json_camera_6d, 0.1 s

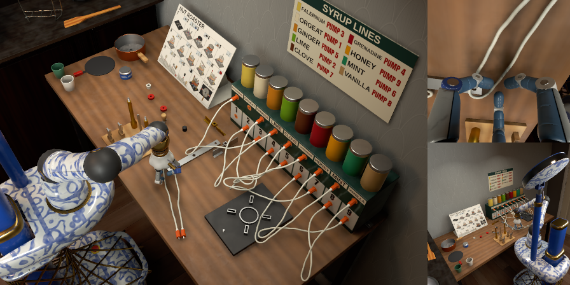R -190 128 1614, 0 65 76, -96 20 -18, 20, tips 0 -18 133, 16 9 133, -16 9 133. Base. Camera 1324, 0 -65 -76
{"arm": {"position": [-0.190, 0.128, 1.614], "rotation": [0.264, 0.730, -0.631, -0.964, 0.198, -0.175], "gripper": 0.020, "thumb": [0.000, -0.018, 0.133], "index": [0.016, 0.009, 0.133], "middle": [-0.016, 0.009, 0.133]}, "base": [0.000, 0.000, 0.000]}

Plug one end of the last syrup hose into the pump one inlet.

{"arm": {"position": [-0.189, 0.125, 1.609], "rotation": [0.264, 0.730, -0.631, -0.964, 0.198, -0.175], "gripper": 0.020, "thumb": [0.000, -0.018, 0.132], "index": [0.017, 0.010, 0.132], "middle": [-0.016, 0.009, 0.133]}, "base": [0.000, 0.000, 0.000]}
